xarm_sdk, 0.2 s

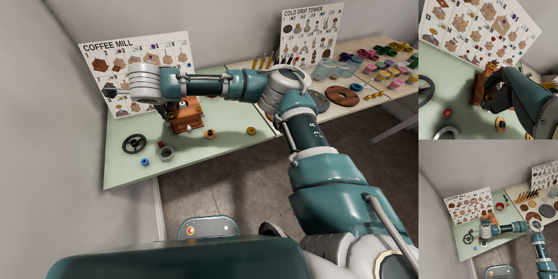R 506 131 121, 0 0 -100, 100 1 0, 31, tips 13 22 125, 24 69 125, 6 69 126, -10 40 66, -21 39 59. Base. Camera 123 -6 511, 54 -4 -84, -7 -100 0
arm.set_servo_cartesian([506.4, 131.4, 121.3, -179.9, -0.2, 90.4])
arm.set_gripper_position(277)
arm.move_thumb(13.2, 22.4, 124.8)
arm.move_index(23.9, 68.6, 125.1)
arm.move_middle(6.2, 68.8, 125.6)
arm.move_ring(-9.8, 40.5, 65.6)
arm.move_little(-21.1, 38.7, 59.4)
base.move(0.0, 0.0, 0.0)

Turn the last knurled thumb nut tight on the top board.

arm.set_servo_cartesian([488.4, 117.3, 120.8, -180.0, -0.2, 90.3])
arm.set_gripper_position(246)
arm.move_thumb(16.0, 25.9, 123.8)
arm.move_index(23.8, 68.4, 125.1)
arm.move_middle(6.1, 69.0, 125.7)
arm.move_ring(-9.8, 40.0, 66.1)
arm.move_little(-20.8, 38.7, 59.5)
base.move(0.1, 0.2, 0.0)
